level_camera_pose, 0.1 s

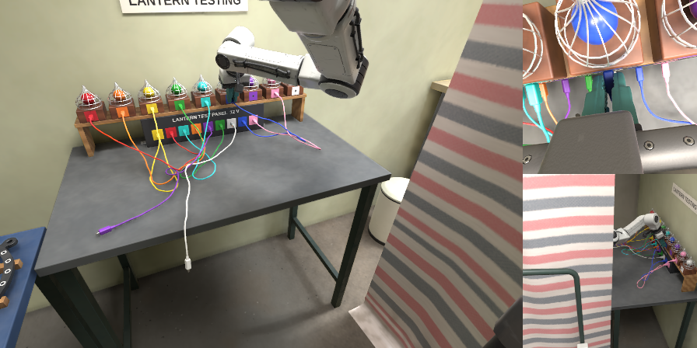R -105 332 987, -18 88 44, 92 0 39, 11. Base. Camera 1309, 1 56 83, 100 -1 0
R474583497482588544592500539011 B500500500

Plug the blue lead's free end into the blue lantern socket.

R474583497481587545592500539022
